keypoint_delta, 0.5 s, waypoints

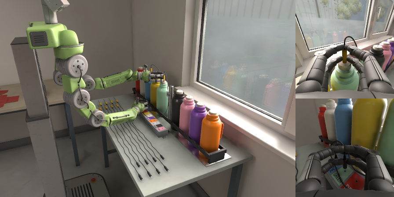R -41 690 1542, 33 2 94, 94 0 -33, 0, tips 18 -6 129, 18 4 129, -18 10 129, -18 -11 129. L 102 479 1511, 98 0 -18, -18 3 -98, 0, tips 19 7 147, 18 -9 146, -18 -12 147, -18 12 147. Base. Camera 791, 0 39 92, 100 1 0

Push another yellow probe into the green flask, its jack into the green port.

R499509499501500500501500500t501521482i500471472m500470475r500529476 L501500500501501501501501501t499494497i500507497m500510496r500490497 B500500500
